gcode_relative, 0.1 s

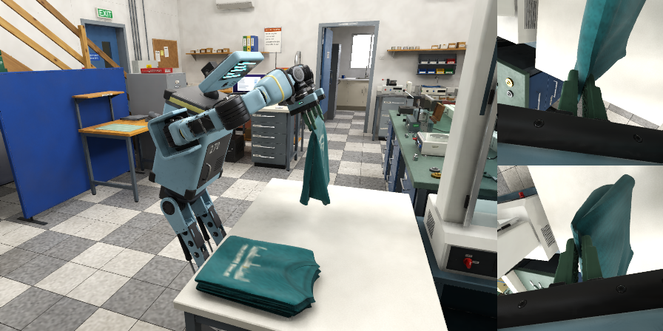R 561 -101 438, 42 0 -91, -91 -1 -42, 7. L 557 112 437, 43 0 -90, -90 -1 -43, 7. Base. Camera 756 -1327 696, -34 89 -32, 94 35 -1

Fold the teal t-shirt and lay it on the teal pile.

T1 G91 G1 X0.0 Y0.0 Z0.0 A0.0 B0.0 C0.0 S0.0
T2 G91 G1 X0.0 Y0.0 Z0.0 A0.0 B0.0 C0.0 S0.0
